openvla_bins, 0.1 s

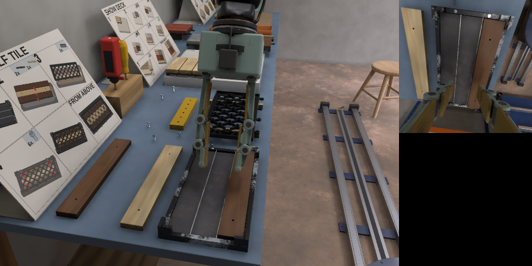R 44 48 715, -10 99 8, 98 11 -18, 58. Camera 452, -1 -87 -50

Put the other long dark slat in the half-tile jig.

109 126 131 128 126 128 91
